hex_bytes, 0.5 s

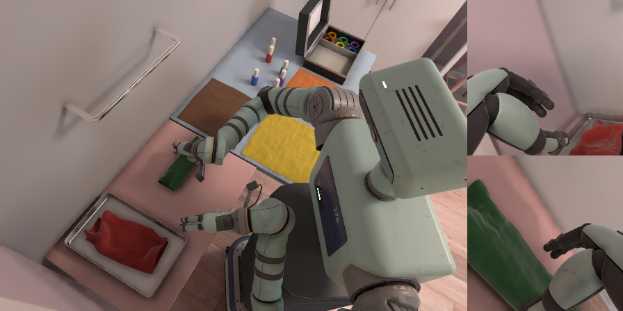R -56 936 534, 4 98 18, -86 -6 51, 81, tips 12 -7 104, 18 86 105, 3 86 105. L -21 749 255, -63 73 26, 75 50 43, 30, tips 13 -18 105, 18 -60 106, 4 -61 106. Base. Camera 969, 9 86 51, 99 -11 0

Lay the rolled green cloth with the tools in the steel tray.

82A7F68BF800800800013800800800800800800800800800800800800800800800A0E800800800800800800800800800800800800
